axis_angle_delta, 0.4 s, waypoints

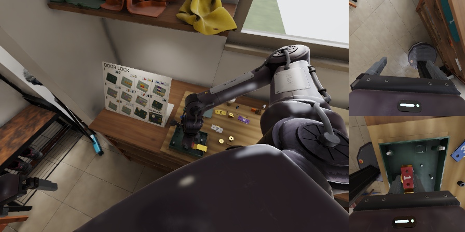R 314 -235 49, 0 0 -100, 64 -77 0, 33. L 332 311 264, 0 0 -100, 0 -100 0, 110. Base. Head -30 56. Camera 116 -36 698, 49 -28 -83, -50 -86 0

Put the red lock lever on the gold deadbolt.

right position: 0.0 0.0 -1.0; rotation: 0.67 -0.53 -0.52 0.1; gripper: 4.8
left position: 0.0 -0.1 0.0
base: 0.0 0.0 0.0
head: 0.1 0.0
